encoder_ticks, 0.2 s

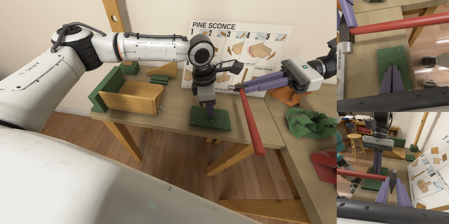R joints 74 32 -53 49 -59 96 -81, 570 -141 125, -16 85 -50, 98 18 0, 21. L joints 92 21 -91 94 95 -67 -8, 467 -43 41, 6 -37 -93, -99 -16 0, 2. Torso joints 290. Base. Head 20 52. Camera 141 26 412, 58 21 -79, 34 -94 0
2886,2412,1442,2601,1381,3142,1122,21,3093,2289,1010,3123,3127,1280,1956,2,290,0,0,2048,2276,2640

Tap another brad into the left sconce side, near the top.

2888,2410,1442,2596,1382,3145,1124,0,3120,2294,1024,3125,3151,1236,1956,0,290,0,0,2048,2275,2640
